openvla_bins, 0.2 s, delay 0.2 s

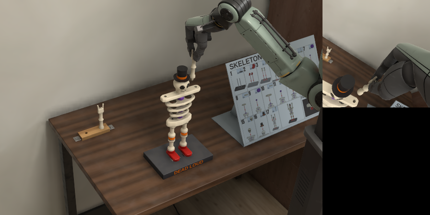R 103 -164 1627, -7 76 65, -46 -60 65, 0, tips 20 45 149, 22 66 150, 8 54 76, -13 52 67. Base. Camera 1216, 3 -80 -60

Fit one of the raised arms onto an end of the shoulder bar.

128 131 129 128 128 128 0 128 128 128 128 128 128 128 128 128 128 128 128 128 128 128
